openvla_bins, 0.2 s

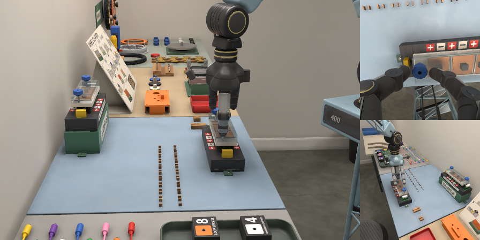R 117 10 1220, -1 94 35, 9 -35 93, 32, tips 0 -29 176, 30 121 160, 0 26 178, -30 123 158. Camera 558, 0 -94 -35

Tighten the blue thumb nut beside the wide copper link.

128 128 129 129 70 107 54 128 128 128 128 130 127 128 128 128 128 129 127
